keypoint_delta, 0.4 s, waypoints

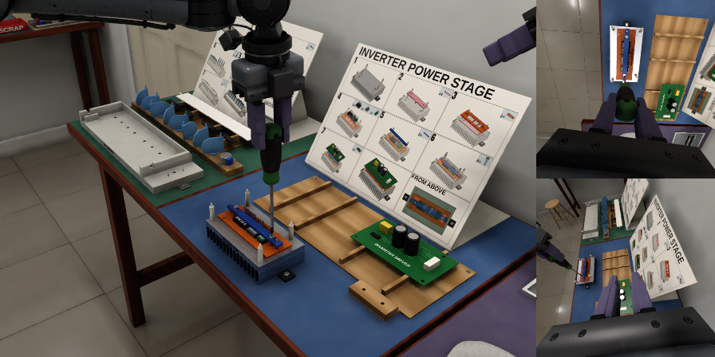R 327 219 718, -46 64 61, 80 0 60, 22. L 1 347 713, 3 100 1, 87 -3 50, 31. Base. Camera 601, 0 51 86, 100 1 0

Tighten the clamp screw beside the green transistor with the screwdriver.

R500500500500500500500500500 L502500496457501521537500488 B500500500
